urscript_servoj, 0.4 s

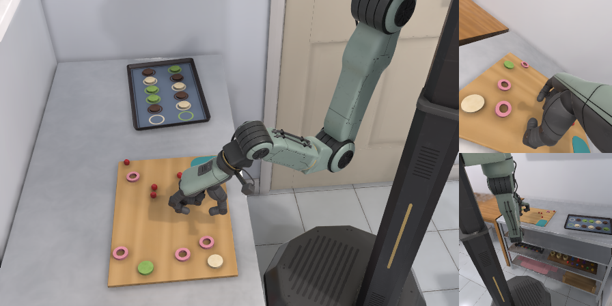R joints -66 7 122 -24 -97 29, 341 420 848, 3 1 -100, 89 45 3, 28, tips 22 24 129, 22 89 130, 8 52 90, -14 49 80. Torso joints 571. Base. Camera -112 1126 1796, 35 -66 -67, -89 -46 0
servoj([-1.1520, 0.1295, 2.1282, -0.4110, -1.6953, 0.5117])
rq_move(193)
set_thumb([0.022, 0.024, 0.129])
set_index([0.022, 0.089, 0.130])
set_middle([0.008, 0.052, 0.090])
set_ring([-0.014, 0.049, 0.080])
set_torso([0.571])
set_base([0.000, 0.000, 0.0000])

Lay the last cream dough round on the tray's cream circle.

servoj([-1.3563, 0.2127, 2.0098, -0.5065, -1.7347, 0.6748])
rq_move(194)
set_ring([-0.014, 0.049, 0.079])
set_base([0.000, 0.000, -0.0004])
